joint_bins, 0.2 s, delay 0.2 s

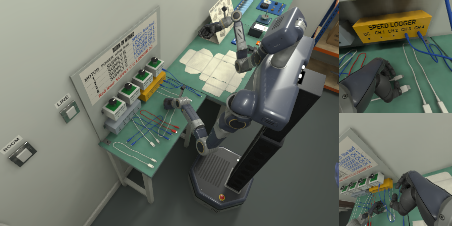R joints 53 45 -12 93 70 -104 40, 489 -326 372, 11 87 -48, 93 -26 -25, 6, tips 17 32 106, 18 63 108, 6 43 74, -10 40 66, -21 39 60. L joints 16 18 -53 77 4 -48 62, 515 -18 17, 1 -49 -87, -97 -21 11, 8, tips 18 -30 106, 18 -63 108, 6 -43 74, -10 -40 66, -21 -39 60. Torso joints 666. Base. Camera 69 819 1216, 28 -51 -81, -86 -51 2

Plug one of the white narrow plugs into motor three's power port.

128 128 128 128 128 128 128 18 128 128 128 128 128 128 128 128 128 128 128 128 128 128 128 127 129 128 127 128 129 129 21 128 128 128 128 128 128 128 128 128 128 128 128 128 128 128 128 128 128 128
